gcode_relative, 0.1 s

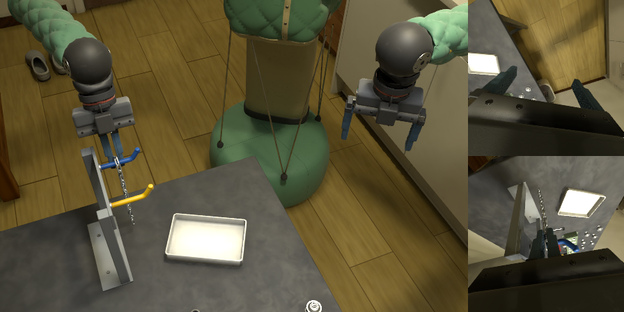R 926 -172 216, 34 25 -91, -54 84 3, 7. L 802 327 285, 0 0 -100, 0 100 0, 110. Camera 1521 227 996, -64 -16 -75, -25 97 0

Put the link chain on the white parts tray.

T1 G91 G1 X0.0 Y0.0 Z0.0 A0.0 B0.0 C0.0 S0.4
